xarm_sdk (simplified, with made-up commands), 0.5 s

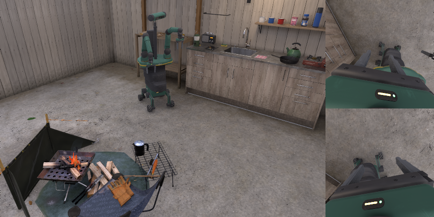R 370 -218 745, 0 0 -100, 0 -100 0, 110. L 380 246 1057, 0 0 -100, -3 -100 0, 62. Base. Camera 3645 -1492 2005, -81 36 -47, 41 91 0
right.set_servo_cartesian([370.0, -217.8, 744.5, 180.0, 0.1, 0.0])
right.set_gripper_position(850)
left.set_servo_cartesian([380.3, 246.3, 1057.2, -180.0, 0.2, -2.0])
left.set_gripper_position(479)
base.move(0.0, 0.0, 0.0)

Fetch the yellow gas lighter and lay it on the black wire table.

right.set_servo_cartesian([370.3, -217.5, 744.5, 179.9, 0.0, 0.0])
left.set_servo_cartesian([380.7, 246.9, 1056.9, -180.1, 0.2, -2.0])
base.move(-41.9, -24.8, 0.9)
